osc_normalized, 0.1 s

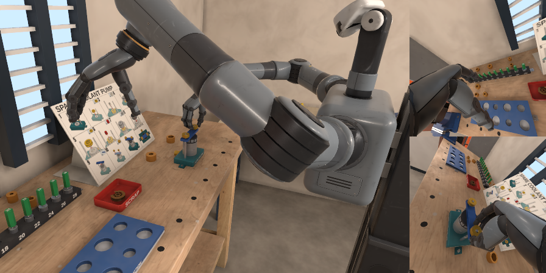R 606 -147 132, -1 0 -100, 39 92 -1, 24, tips 17 27 123, 25 68 124, 6 67 124, -13 40 66. L 516 416 372, 0 0 -100, -79 -61 0, 96, tips 17 13 122, 29 -106 123, 6 -107 125, -18 -107 121. Base. Camera 69 860 588, 40 -82 -41, -89 -45 5

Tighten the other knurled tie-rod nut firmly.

[0.000, 0.000, 0.000, 0.004, 0.001, -0.250, 0.86, 0.000, -0.010, 0.004, 0.000, 0.008, 0.000, 0.000, 0.006, 0.003, 0.000, 0.000, 0.000, 0.000, 0.000, 0.000, 0.000, 0.000, 0.000, -1.00, 0.000, 0.000, 0.000, 0.000, 0.000, 0.000, 0.000, 0.000, 0.000, 0.000, 0.000, 0.000, 0.000, 0.000, 0.000]
